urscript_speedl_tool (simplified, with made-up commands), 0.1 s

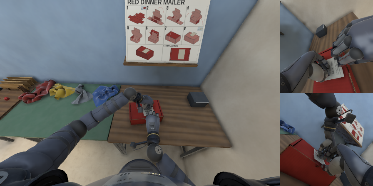R 62 562 285, 9 72 68, -7 -68 73, 13, tips 14 32 124, 21 61 126, 4 61 125, -13 61 122, -28 64 109. L 54 578 360, 2 100 1, -92 2 -38, 4, tips 16 -39 122, 21 -56 124, 4 -59 124, -13 -62 122, -28 -64 109. Base. Head 1 49. Camera 1545, 0 75 66, 100 0 0

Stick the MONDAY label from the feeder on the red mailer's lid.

right: speedl(in_tool([-0.006, -0.013, -0.005, 0.00, 0.00, 0.00]), a=5)
right: rq_move(219)
right: set_thumb([0.000, 0.000, 0.000])
right: set_index([0.000, 0.000, 0.000])
right: set_middle([0.000, 0.000, 0.000])
right: set_ring([0.000, 0.000, 0.000])
right: set_little([0.000, 0.000, 0.000])
left: speedl(in_tool([0.000, 0.000, 0.000, 0.00, 0.00, 0.00]), a=5)
left: rq_move(219)
left: set_thumb([0.000, 0.000, 0.000])
left: set_index([0.000, 0.000, 0.000])
left: set_middle([0.000, 0.000, 0.000])
left: set_ring([0.000, 0.000, 0.000])
left: set_little([0.000, 0.000, 0.000])
set_base([0.000, 0.000, 0.00])
set_head([0.00, 0.00])
